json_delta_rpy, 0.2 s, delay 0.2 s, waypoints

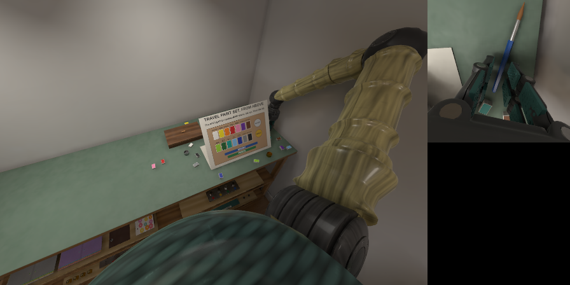R 556 -796 30, -1 0 -100, -50 -87 0, 26. Base. Head -33 48. Camera 116 -59 727, 56 -36 -74, -55 -83 -1

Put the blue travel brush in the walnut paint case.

{"arm": {"position": {"x": 0.5, "y": -2.4, "z": -11.1}, "rotation": {"roll": 0.3, "pitch": 0.1, "yaw": -0.3}}}
